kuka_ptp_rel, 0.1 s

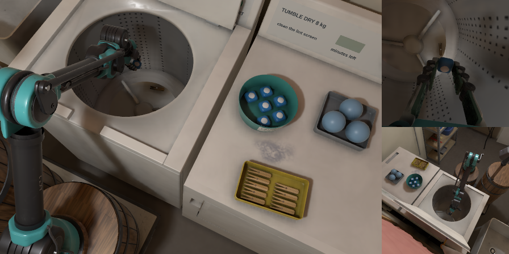R joints -100 41 135 -4 75 -81, 95 693 293, 1 27 -96, -3 96 27, 30. Camera 582 125 1410, -13 34 -93, 90 43 3

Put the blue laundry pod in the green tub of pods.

PTP_REL {A1 -0.50, A2 -2.66, A3 -2.38, A4 -2.59, A5 -0.45, A6 -1.56}
GRIP(29.1)
